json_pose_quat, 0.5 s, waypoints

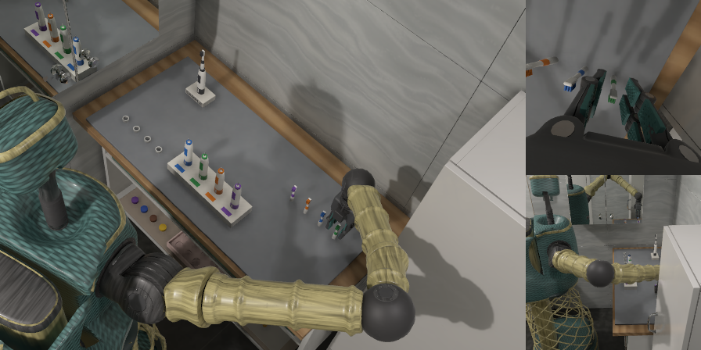R 611 -517 86, 0 0 -100, -26 -97 0, 34. Base. Camera -406 -568 1688, 54 17 -82, 47 -88 13
{"arm": {"position": [0.611, -0.517, 0.086], "rotation": [0.000, -0.991, 0.131, -0.002], "gripper": 0.034}, "base": [0.000, 0.000, 0.000]}

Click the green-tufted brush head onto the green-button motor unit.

{"arm": {"position": [0.610, -0.517, 0.038], "rotation": [0.001, -0.991, 0.131, -0.004]}}
